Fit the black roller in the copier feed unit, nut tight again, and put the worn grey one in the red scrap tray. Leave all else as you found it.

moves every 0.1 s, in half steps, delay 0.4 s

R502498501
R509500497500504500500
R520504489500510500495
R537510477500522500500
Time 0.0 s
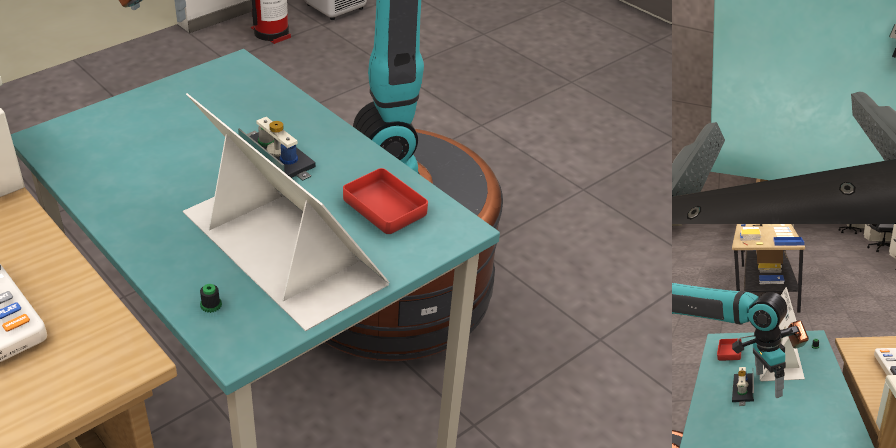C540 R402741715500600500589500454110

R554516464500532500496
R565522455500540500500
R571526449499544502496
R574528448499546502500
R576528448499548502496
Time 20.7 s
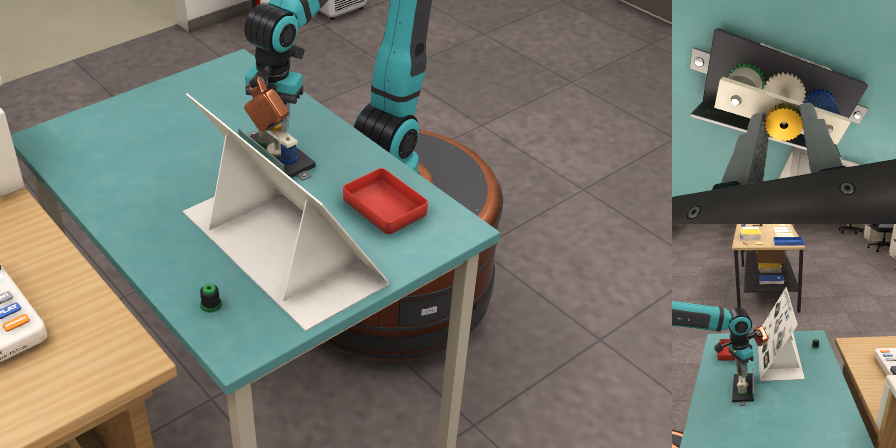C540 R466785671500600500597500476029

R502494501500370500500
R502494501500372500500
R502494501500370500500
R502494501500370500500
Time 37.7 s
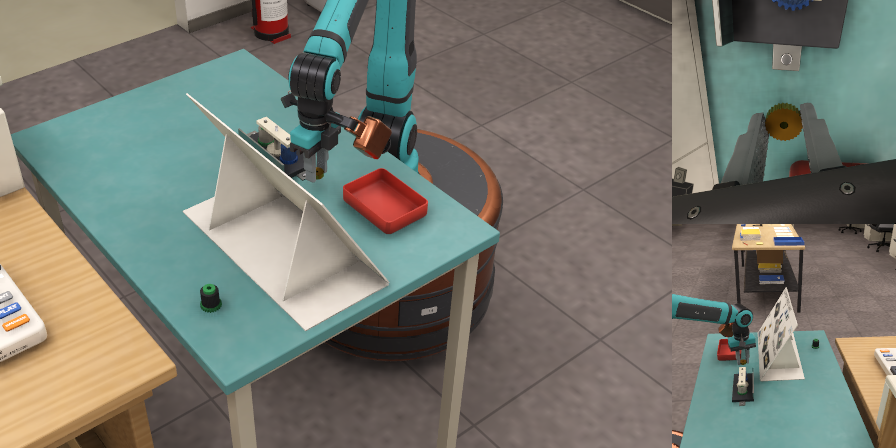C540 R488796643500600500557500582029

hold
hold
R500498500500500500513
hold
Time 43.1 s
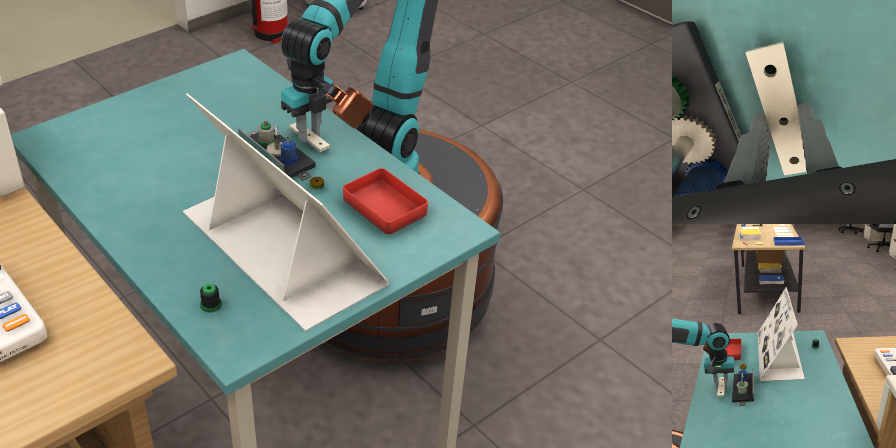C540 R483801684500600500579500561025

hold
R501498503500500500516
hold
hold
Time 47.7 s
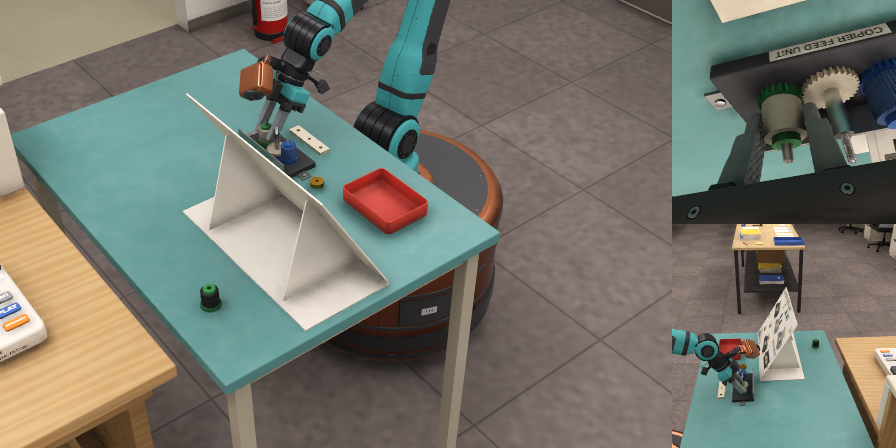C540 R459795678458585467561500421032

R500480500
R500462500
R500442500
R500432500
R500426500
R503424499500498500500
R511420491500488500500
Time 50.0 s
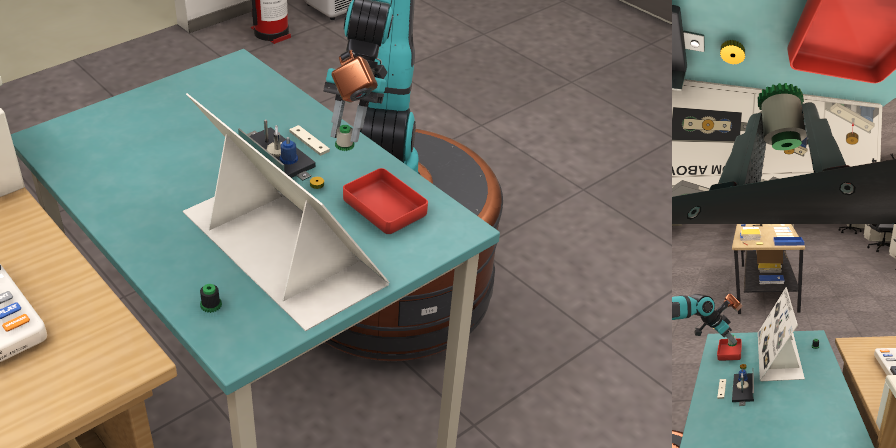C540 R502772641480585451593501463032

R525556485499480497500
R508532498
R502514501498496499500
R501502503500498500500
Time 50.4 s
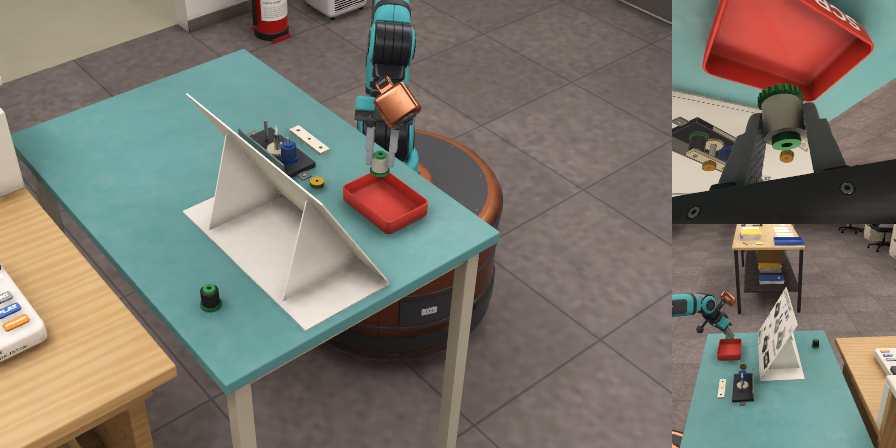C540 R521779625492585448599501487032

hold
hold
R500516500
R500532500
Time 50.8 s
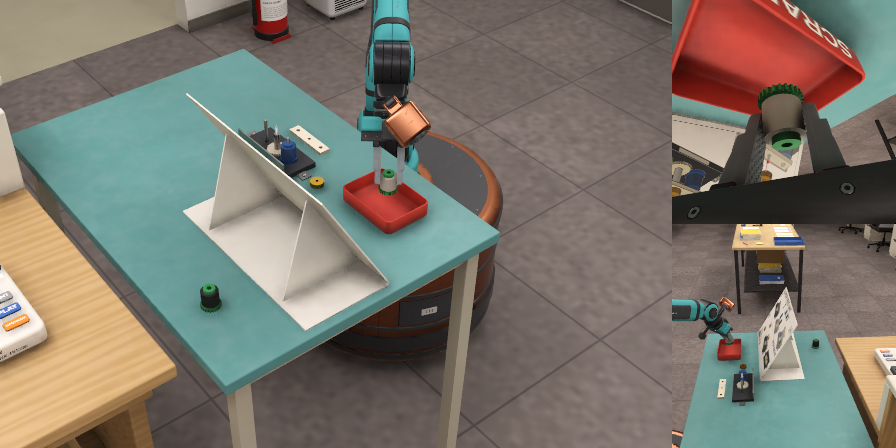C540 R524787623498585447600500496032

R500546500
R499546502
R501536503
R501528503
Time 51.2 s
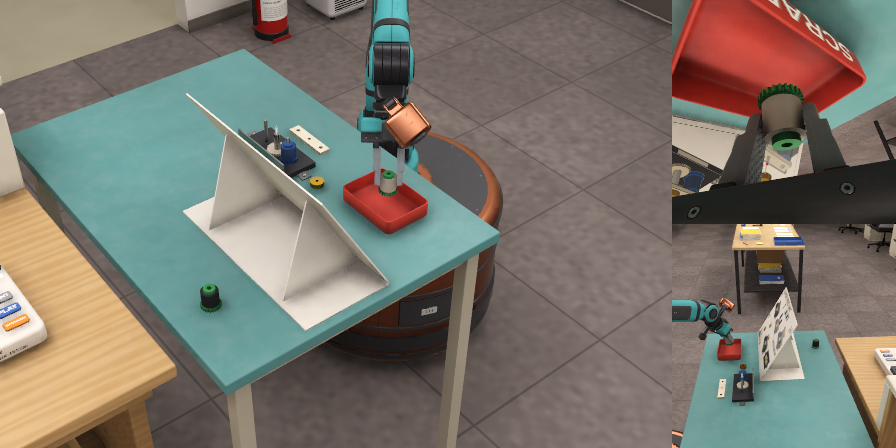C540 R524788623498585447600500496032

hold
hold
R501500503
hold
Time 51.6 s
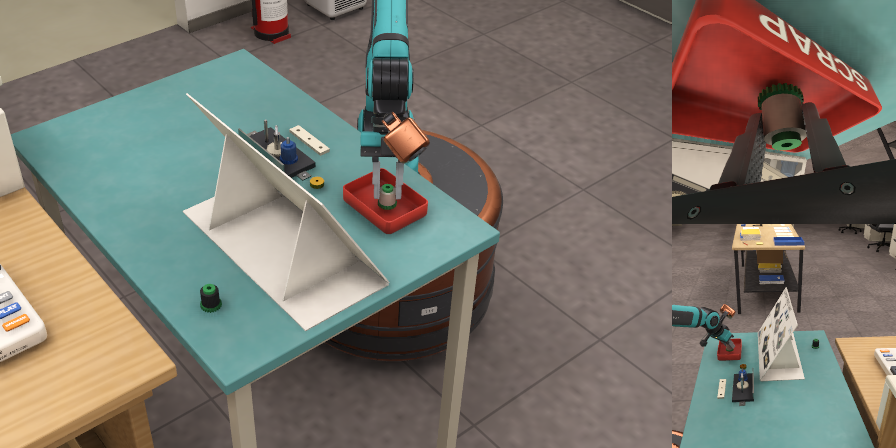C540 R524796623498585447600500496032

hold
R500498500500500500518
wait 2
R501498503
hold
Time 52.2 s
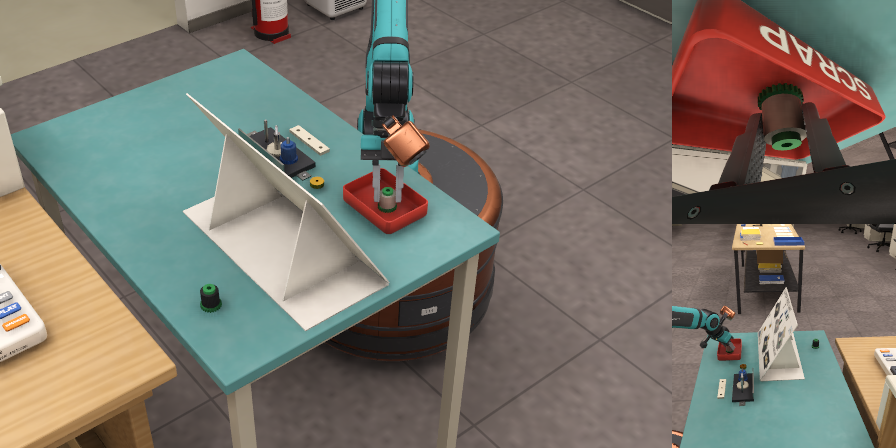C540 R524798623498585447600500496032

hold
R500484510
R501470520
R502446536503496502500
R503432546508490503503
R510426550517482504500
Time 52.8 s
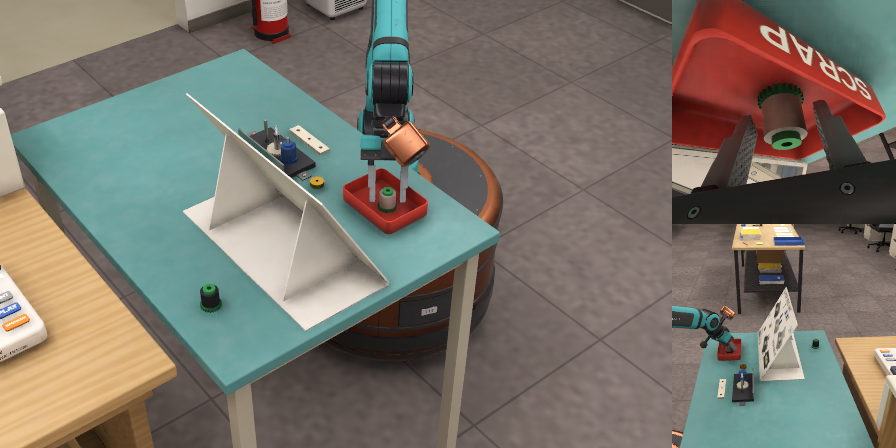C540 R524798623498585447600500496050

R518430548524476504504
R537438542528472505500
R558442539528470505500
R578448534530470506500
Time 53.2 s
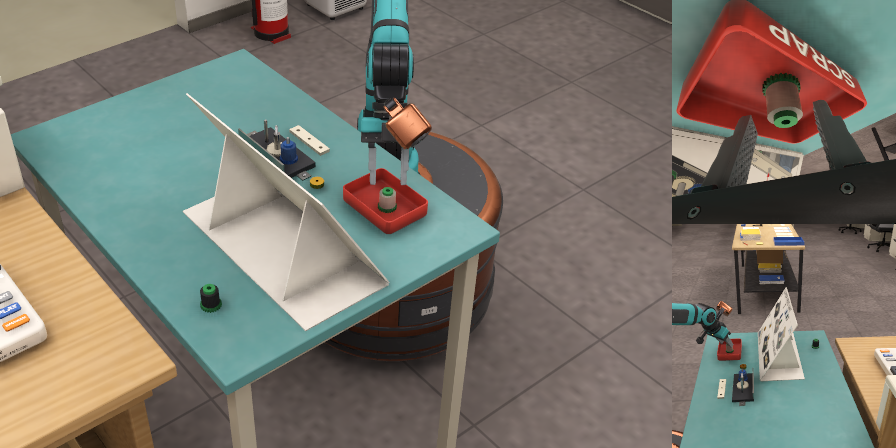C540 R524789629499586450600501500053

R591450530530470506503
R596454526530470506500
R594456525528470505500
R588462524528472505500
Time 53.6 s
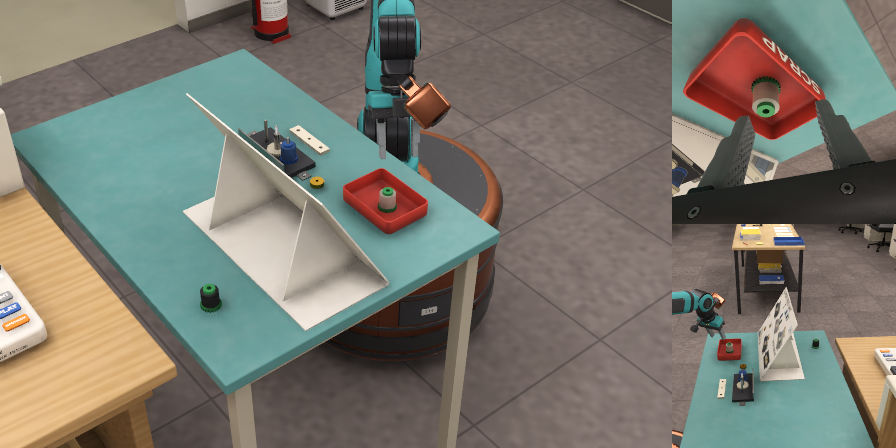C540 R529779636503593462599503514054

R579466522525476505500
R561474517519482503500
R543480512513486502500
R524488507
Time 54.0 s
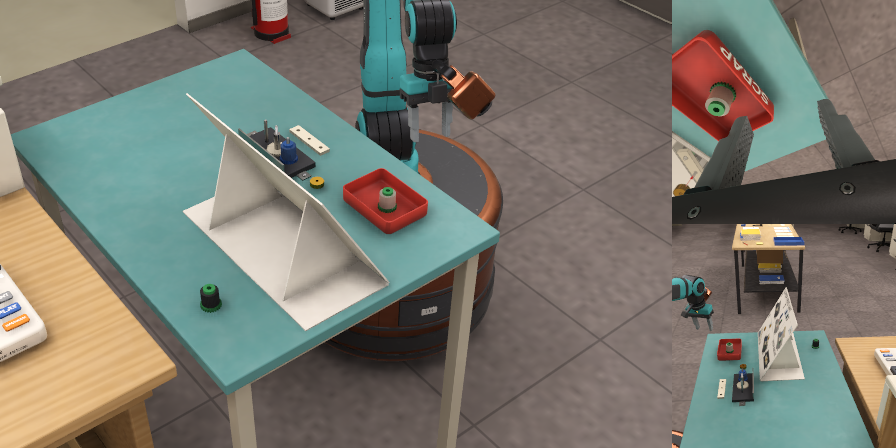C540 R547770641504598481594503535057

hold
hold
hold
R499500497498506499500
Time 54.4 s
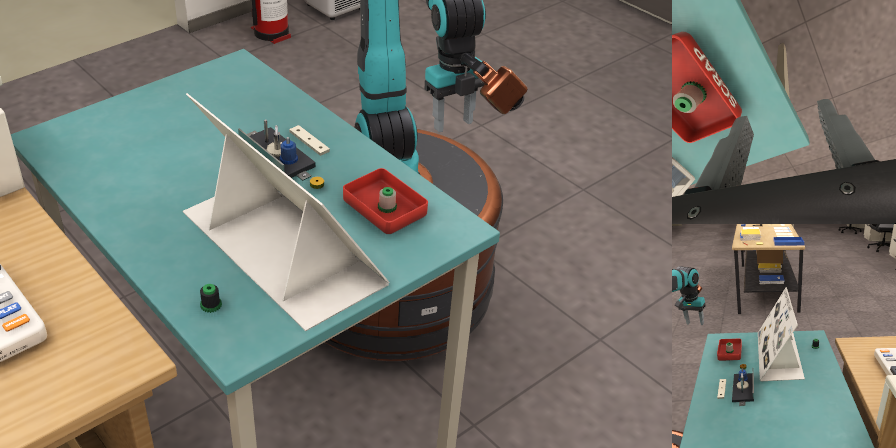C540 R557766644503600493589501545057

R498500489493512500500
R496500481488520499500
R496500473483526500500
R495500468480532501500
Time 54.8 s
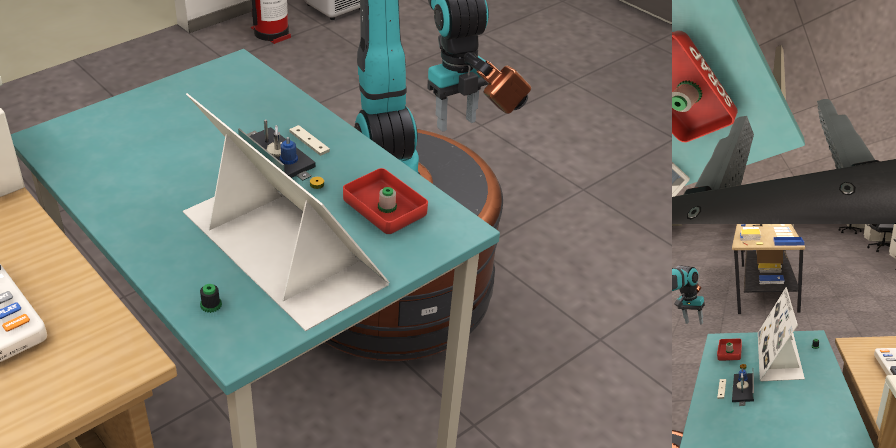C540 R558765644503600493589500546057

R494500462477536501500
R494500462476538500500
R494500462476538500500
R494498462476538500500
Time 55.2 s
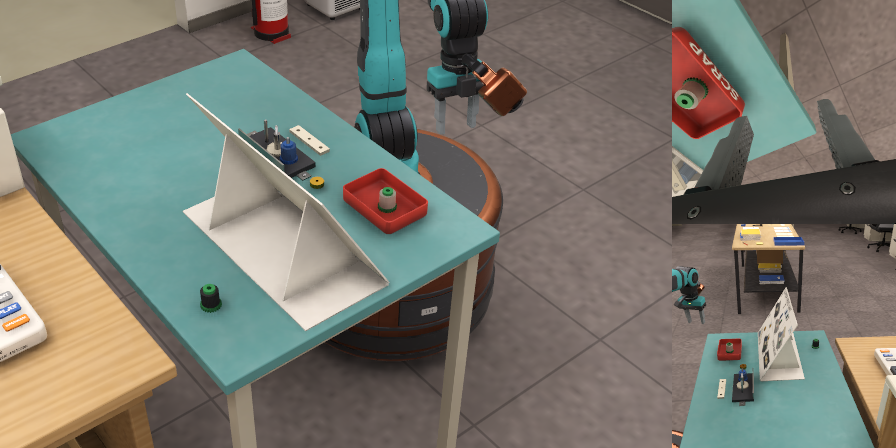C540 R557766641502599488593502536057

R493498461476538503500
R493500461476538503500
R493500464474538502500
R493500464476538500500
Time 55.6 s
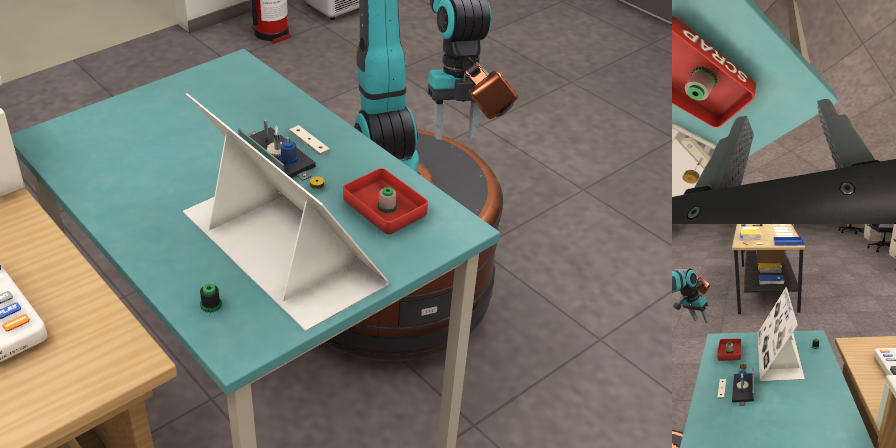C540 R556766633497596473599506510057

R492498466476538500500
R490498464477536501500
R492498466477536501500
R491498467477536501500
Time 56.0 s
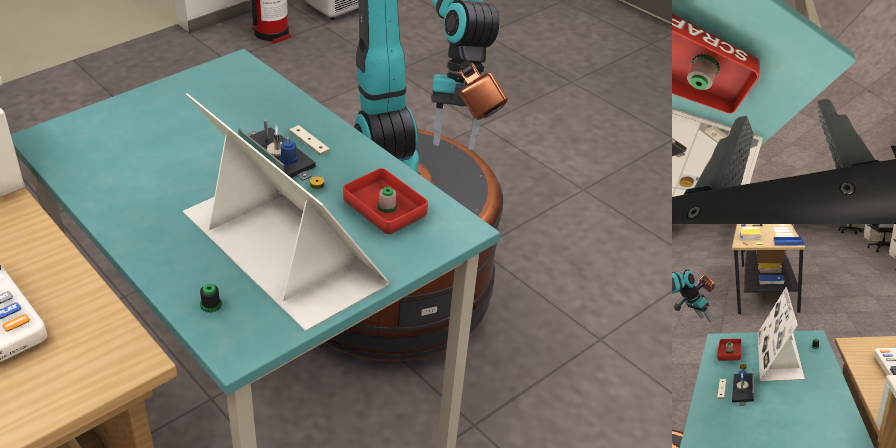C540 R555767626488591461599507486057

R491498470479532503500
R494498477484524502500
R496498485489516502500
R497498493494510501500
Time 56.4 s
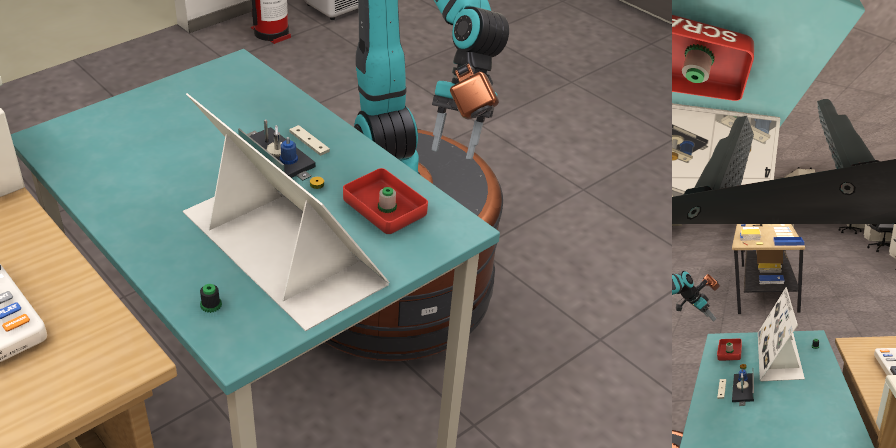C540 R553767620478585453593504463057

hold
hold
hold
hold
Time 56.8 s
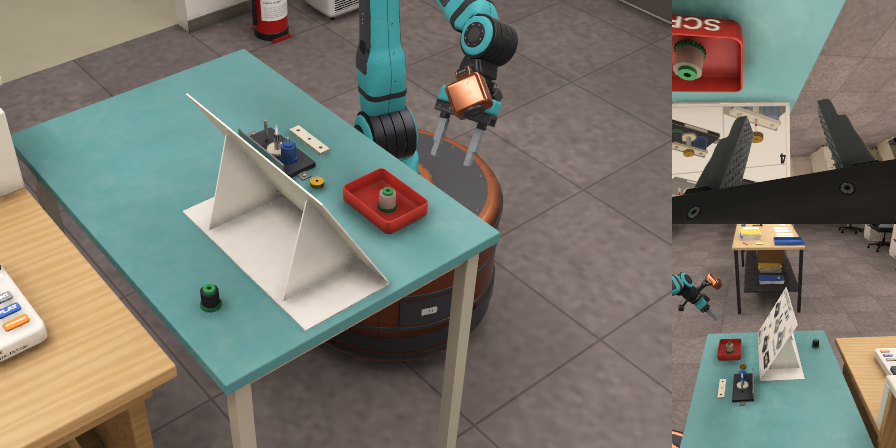C540 R552767615470580449586500450057

hold
R499498504
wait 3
R499498502
B500502498
B499506496
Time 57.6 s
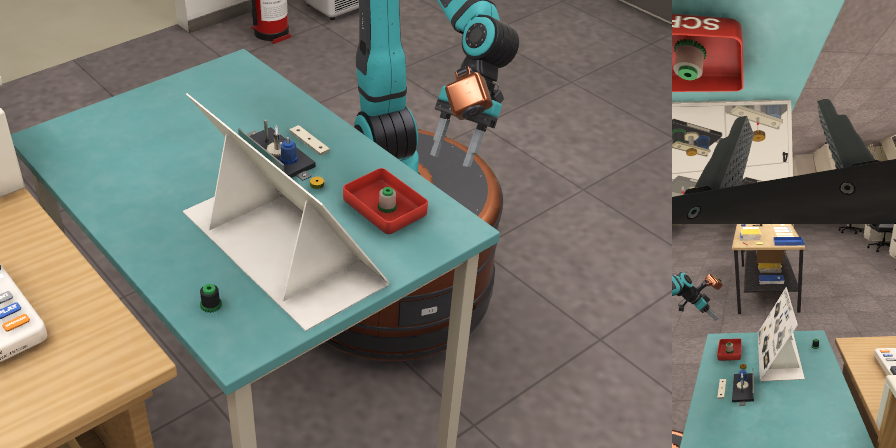C540 R552767615469580449586500449057

B499510493
B498514490
B498519486
B497523483
B497527480
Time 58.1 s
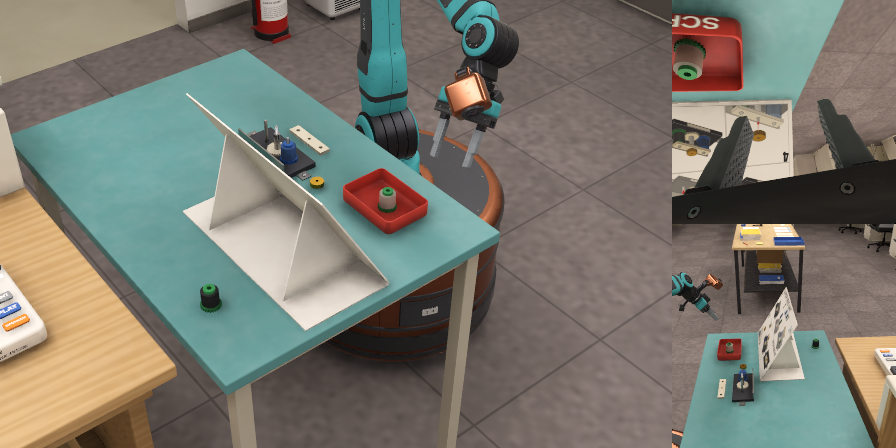C540 R552767615469580449585500448057

B496531477
B496536474
B495540471
B495543468
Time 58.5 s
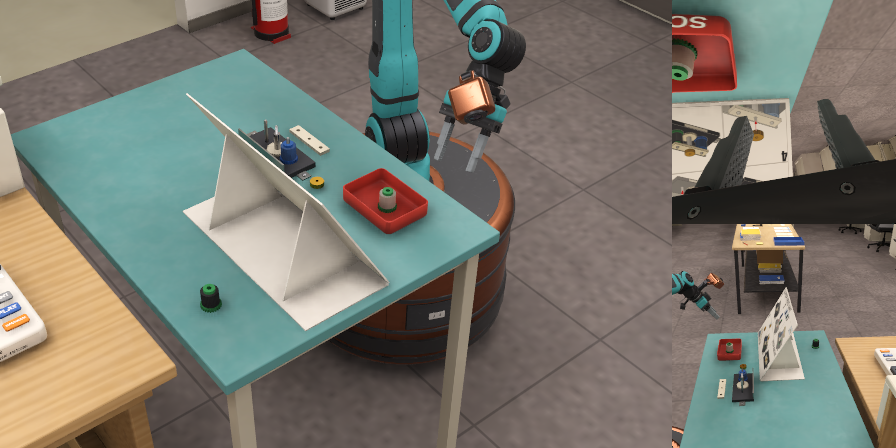C540 R553767612467580450584500445057

B495546466
B495550464
B495554461
B495557458
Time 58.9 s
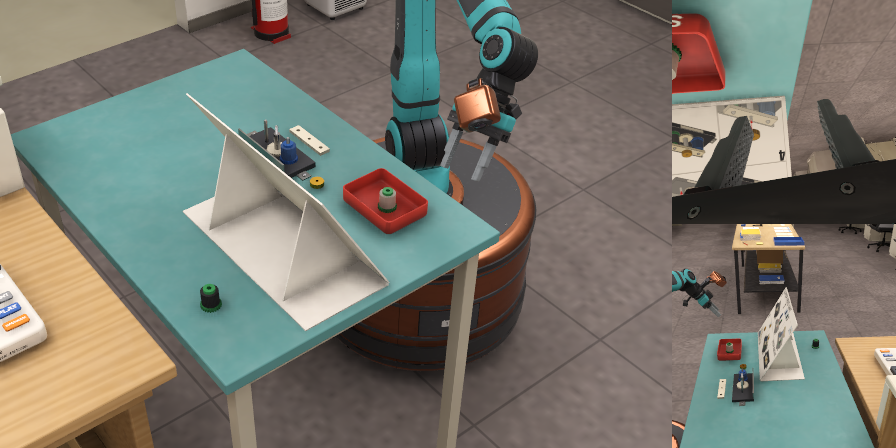C540 R556767605463580453579500438057

B494559456
B494562455
B494565453
B494568450
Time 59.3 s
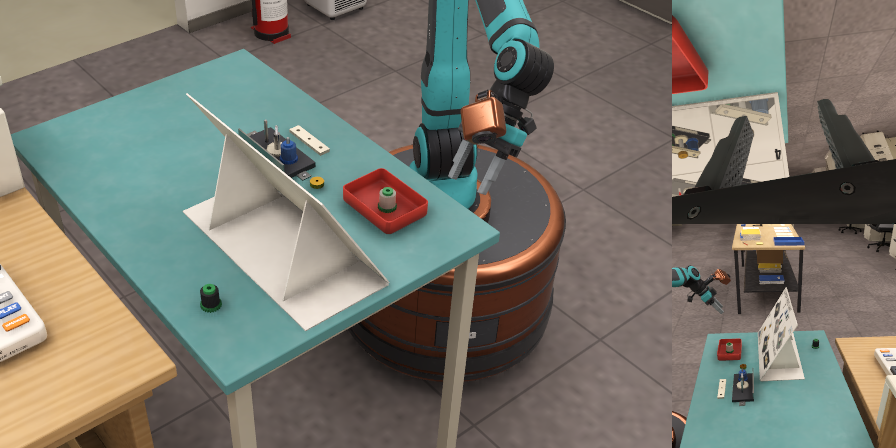C540 R558767595458580458571500430057

B493570448
B493572448
B493573447
B494575445
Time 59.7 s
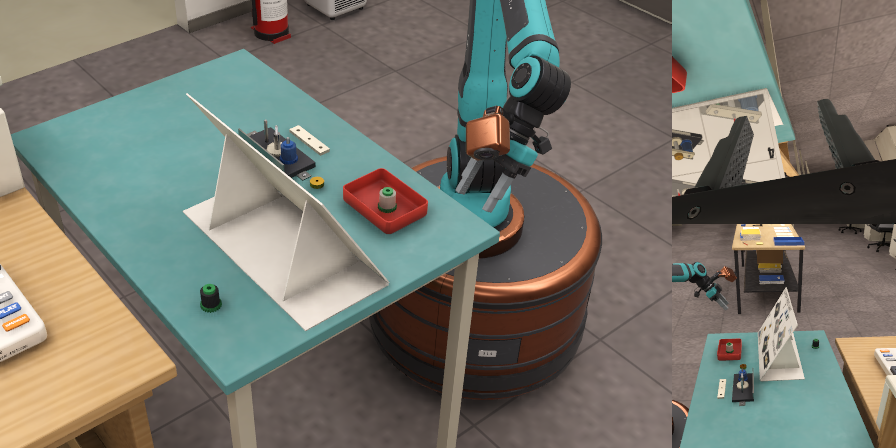C540 R560767583453580463562500421057

B494576444
B494578443
B493578442
B493579442
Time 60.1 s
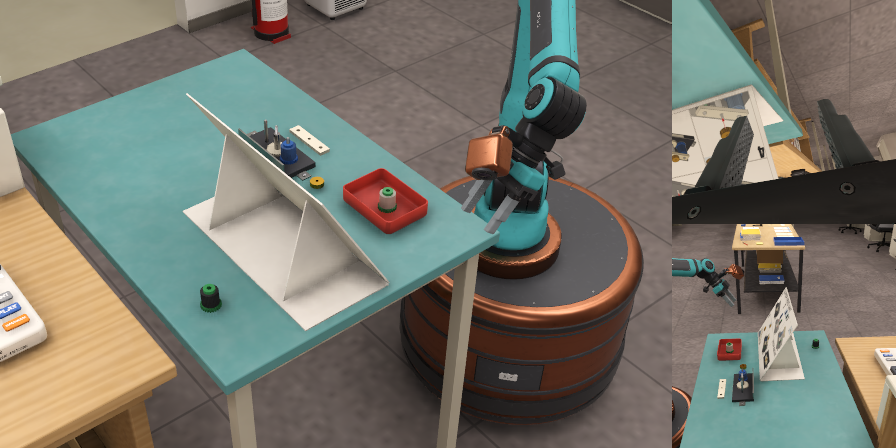C540 R560767571448580470551500414057

B493579442
B493580442
B493579442
B494579442
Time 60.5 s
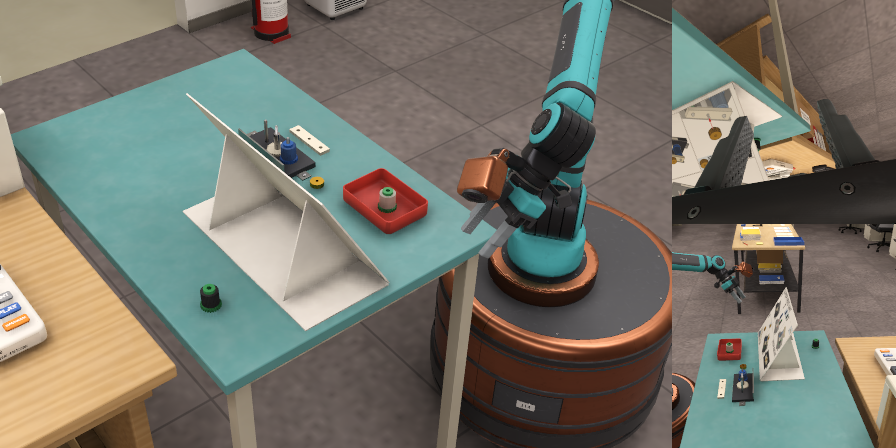C540 R557767556444580479536500407057

B494578443
B494578443
B493577444
B493575445
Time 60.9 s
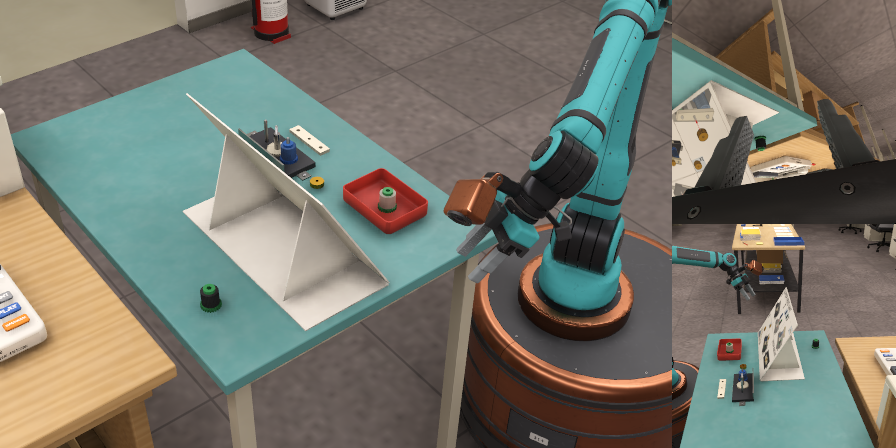C540 R552767540441580490517500402057

B493573446
B494572447
B494570449
B494568450
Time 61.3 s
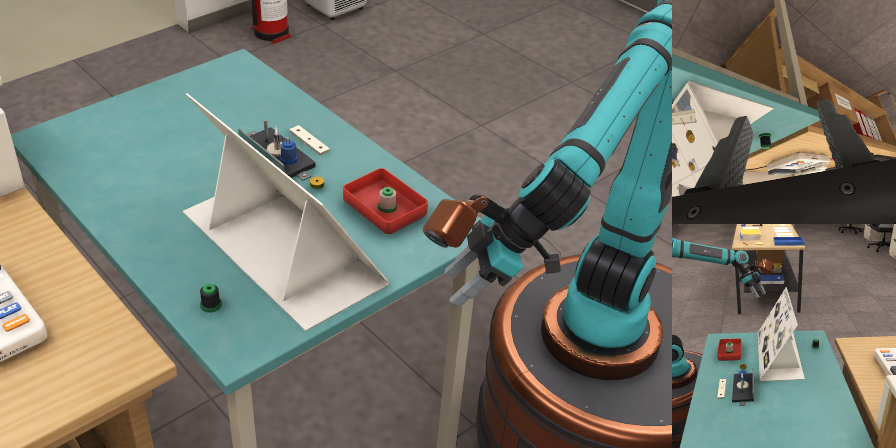C540 R544767527440580500501500400057

B494565452
B494563454
B494560456
B494557458
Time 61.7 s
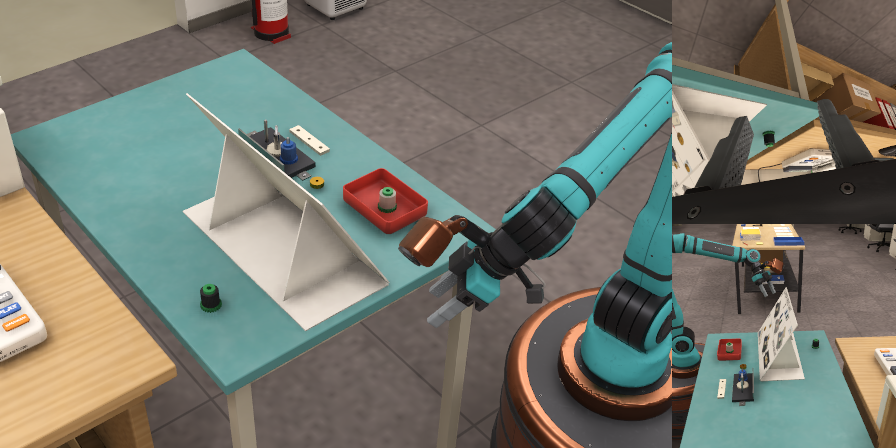C540 R537767518441580508488500401057

B495554461
B495551463
B495547465
B495543468
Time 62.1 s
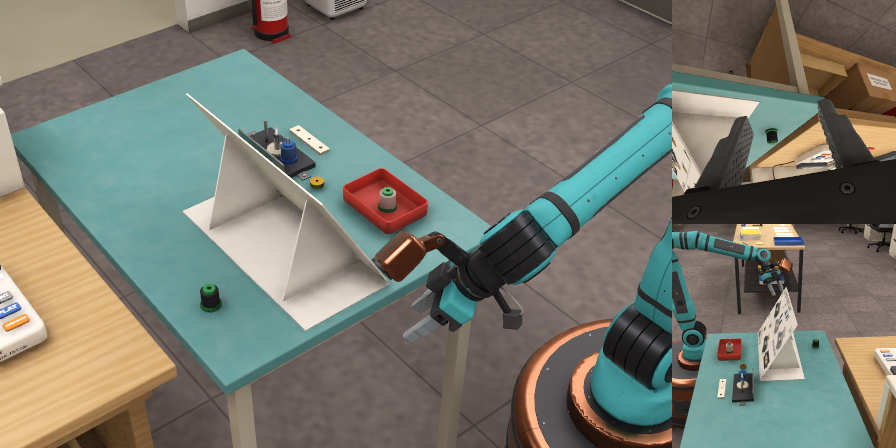C540 R527767508443580516473500404057

B496539471
B496536474
B496532477
B496528480
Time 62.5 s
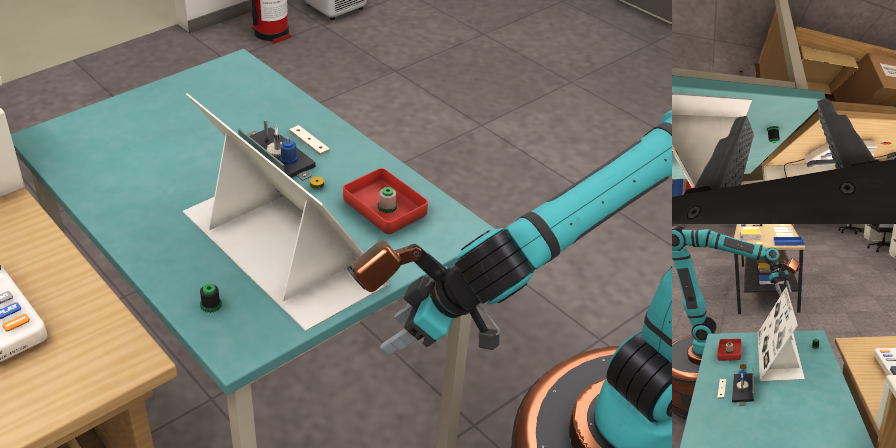C540 R519767503445580522463500407057

B497523483
B498519485
B498515489
B499511492
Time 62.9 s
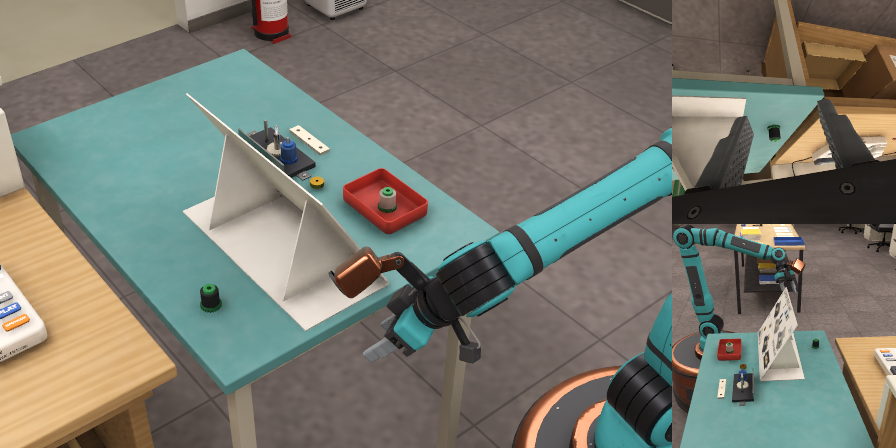C540 R514767499446580526456500410057

B499507495
hold
hold
hold
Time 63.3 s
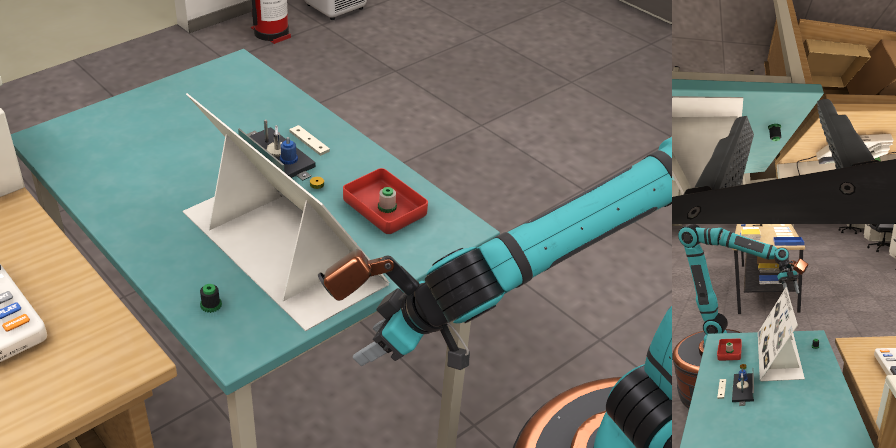C540 R511767497448580528453500412057

hold
R487500508500504500500
R468502519500508500500
R437508532502514501500
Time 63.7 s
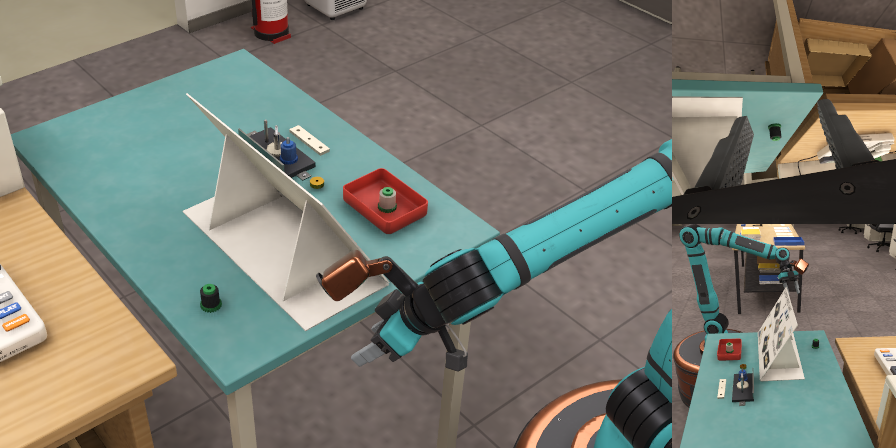C540 R510767497448580529452500412057

R415510544502520501500
R396514553502524501500
R389514557501526503500
R387514559502526504500
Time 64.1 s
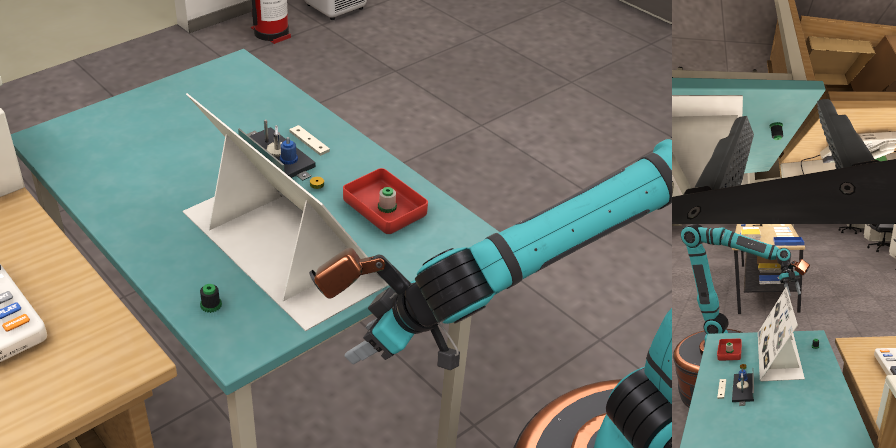C540 R507767499449580530450500414057

R386514561502528504500
R388516564503528502500
R391520568503528502500
R398524576503528502500
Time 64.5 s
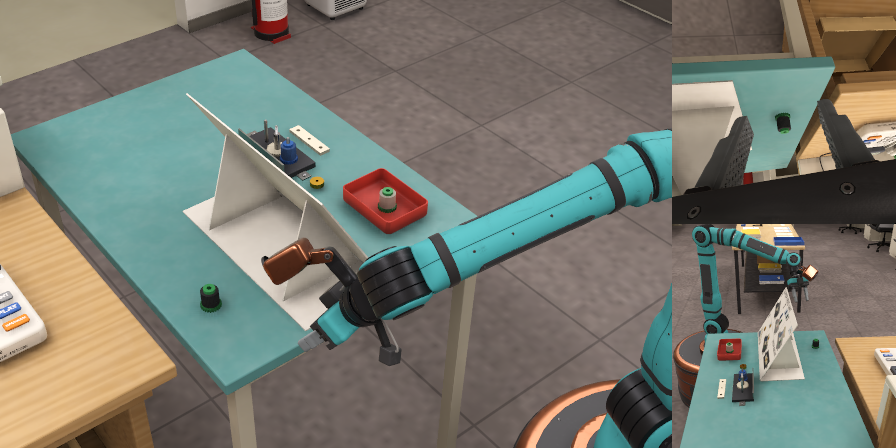C540 R491770507453580537440501420057

R406528581502528504500
R413534589502528504500
R423540595503528502500
R435542596503528502500
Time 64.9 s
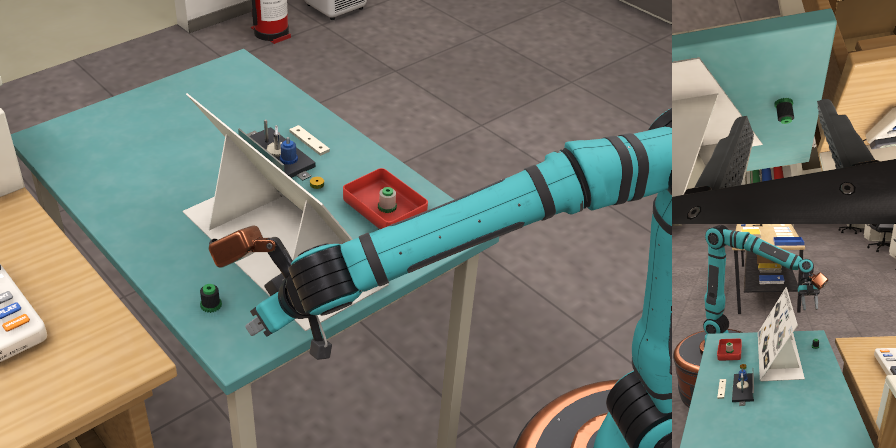C540 R471773518459579545427501432057

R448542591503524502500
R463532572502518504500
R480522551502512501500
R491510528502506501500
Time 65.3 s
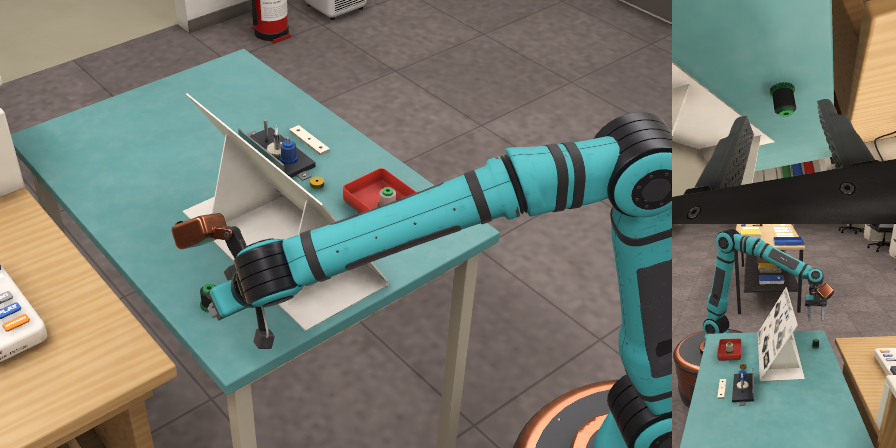C540 R453781535467578553415500447057

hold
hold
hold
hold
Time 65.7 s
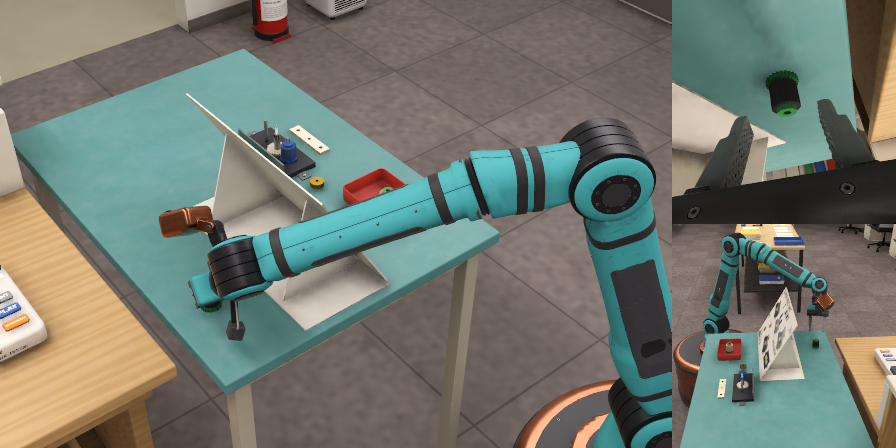C540 R446787547473578557410500456057

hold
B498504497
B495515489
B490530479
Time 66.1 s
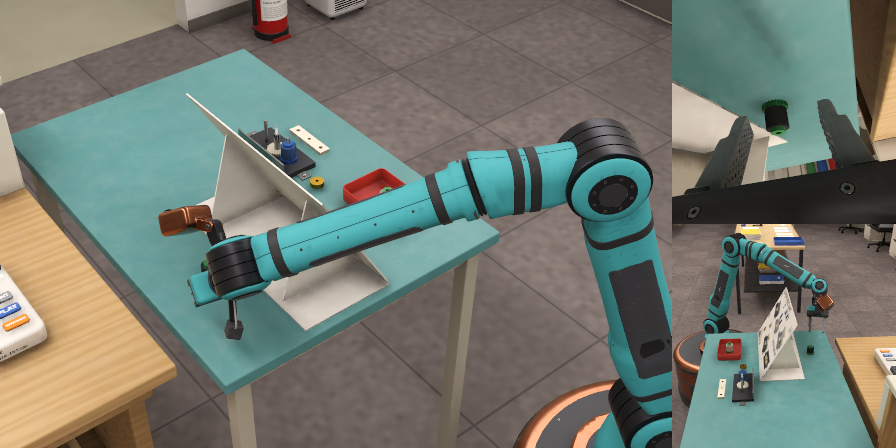C540 R446787548473577557410500457057

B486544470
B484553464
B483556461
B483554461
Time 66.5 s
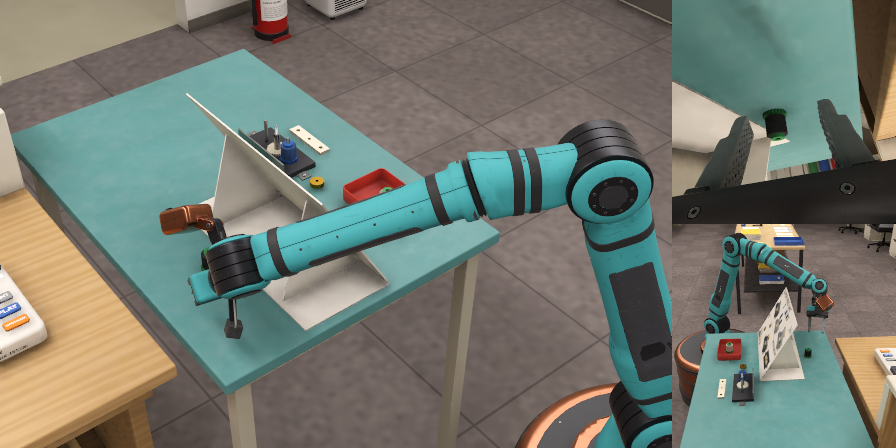C540 R446787548473577558409500458057

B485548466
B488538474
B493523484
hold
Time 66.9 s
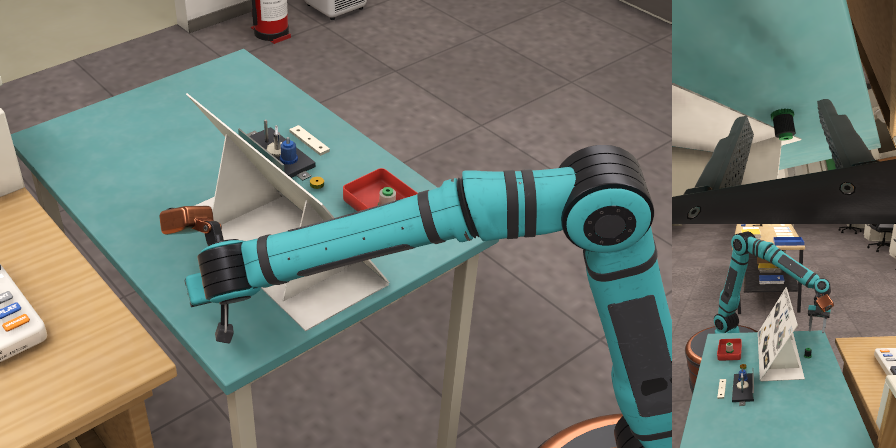C540 R446787547479577560406500467057

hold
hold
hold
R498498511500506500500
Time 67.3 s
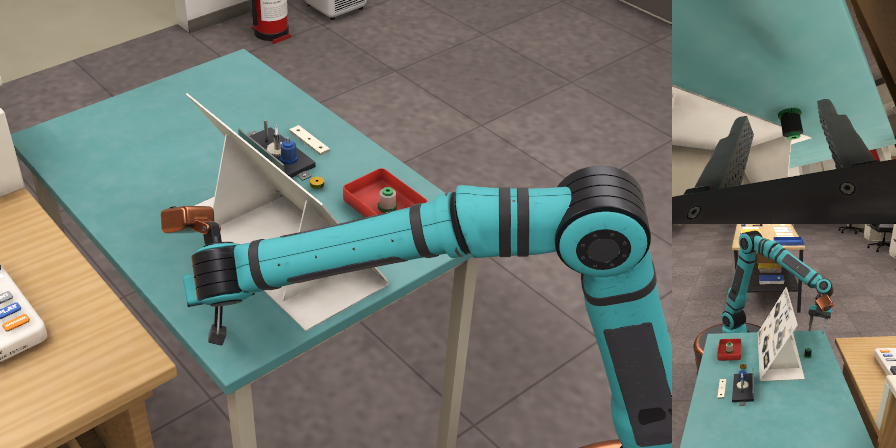C540 R447787547484577562403500475057

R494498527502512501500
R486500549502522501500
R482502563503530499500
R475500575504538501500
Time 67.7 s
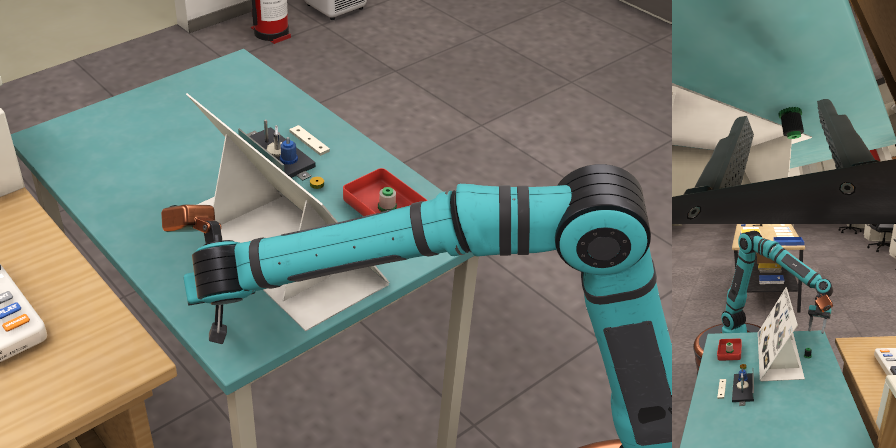C540 R447787547484577562403500475057

R474502581504542501500
R473500579504540501500
R477500574504536501500
R483498556506528499500
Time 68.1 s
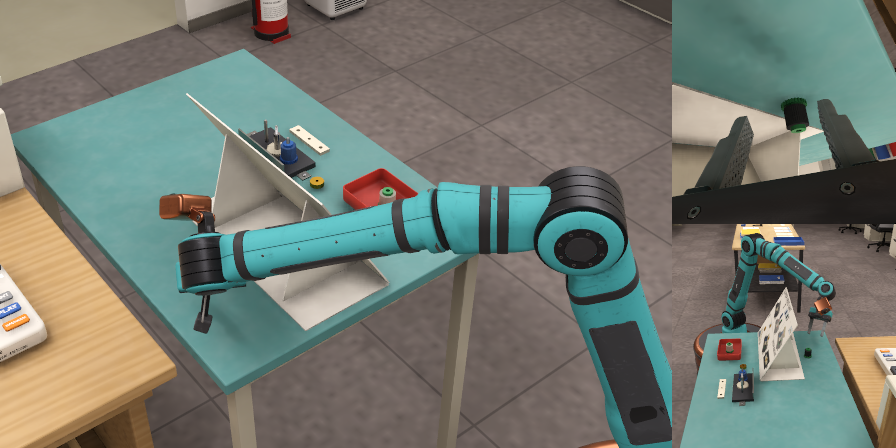C540 R445787554491577563401500485057

R490498539503520499500
R497498519
hold
hold
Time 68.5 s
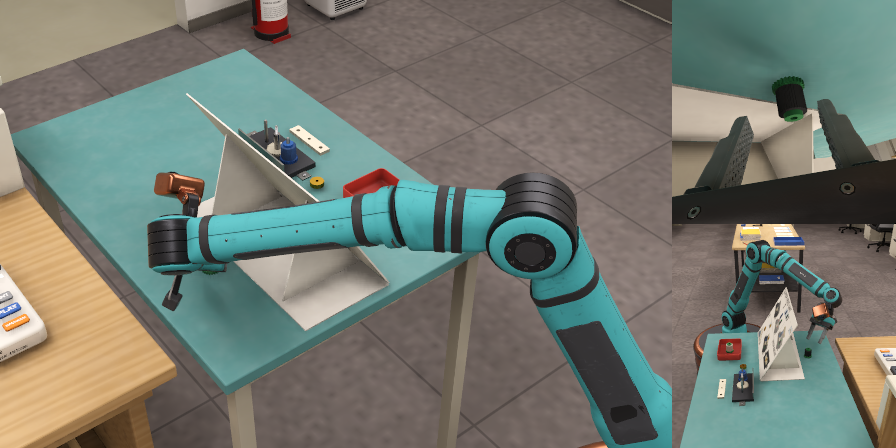C540 R439788568506575565400500510057

hold
R505510513502500501497
R508524527503500499491
R511538541
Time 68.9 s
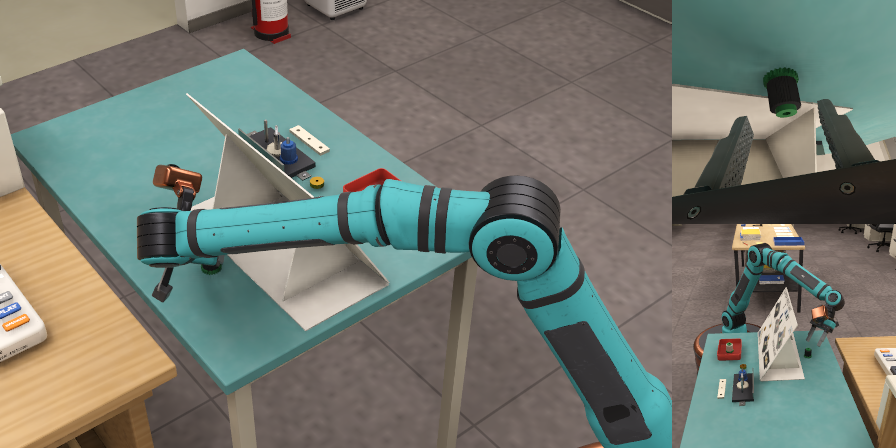C540 R438788573512575565402500519057

R510544543
R509538537
R508528527
R506514516
hold
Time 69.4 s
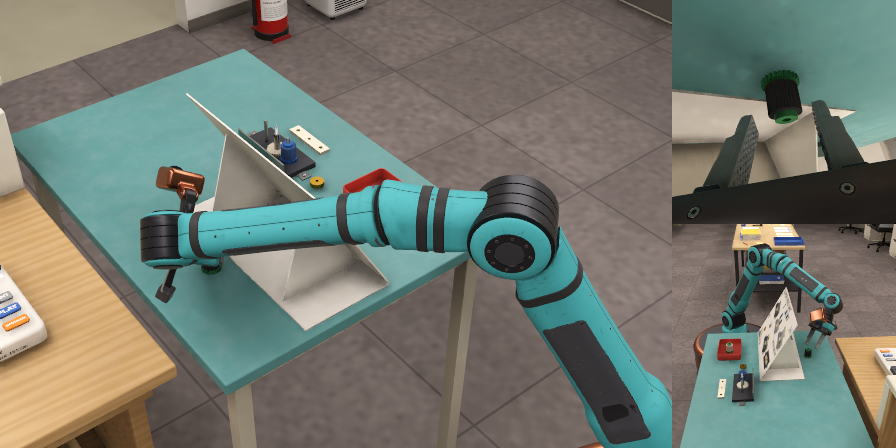C540 R439792577512574566402500519048

hold
R503496499499500502472
hold
hold
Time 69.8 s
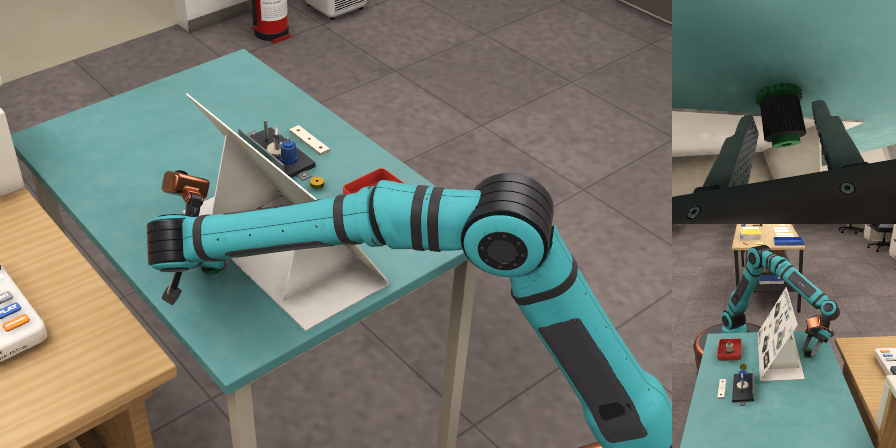C540 R440798582513574566402500518048

hold
hold
hold
hold
